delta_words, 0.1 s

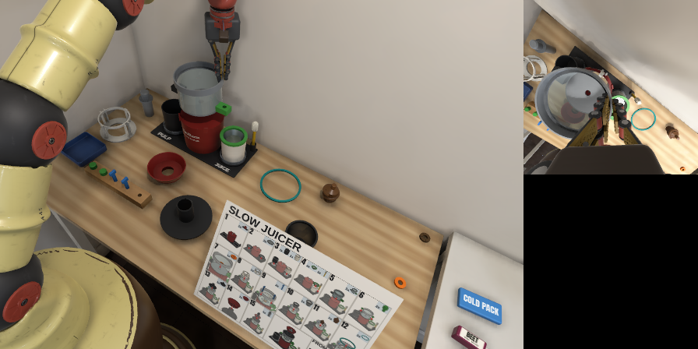R -64 610 877, 0 100 0, 99 0 16, 6. Base. Camera 904, 7 78 63, 100 -9 0

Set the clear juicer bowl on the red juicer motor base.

R right 2 up 1 near 1 tipleft 1 close 6 B500500500
